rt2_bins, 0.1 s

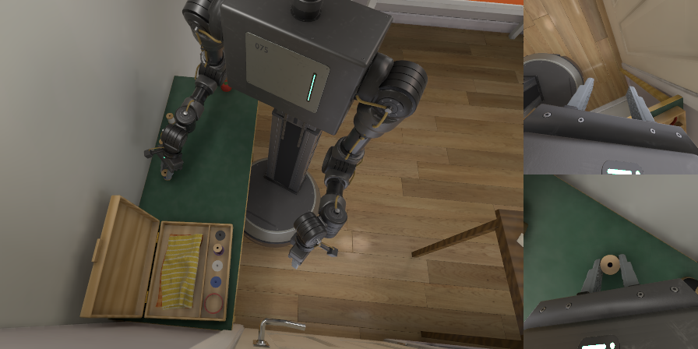R 359 -358 36, 40 -16 -90, -37 -93 0, 30. L 405 258 108, 18 11 -98, 97 -18 16, 60. Base. Camera 639 200 1155, -38 -18 -91, -49 87 3

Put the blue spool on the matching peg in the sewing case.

0 128 128 132 128 128 128 198 128 128 128 128 128 128 117 128 128 128
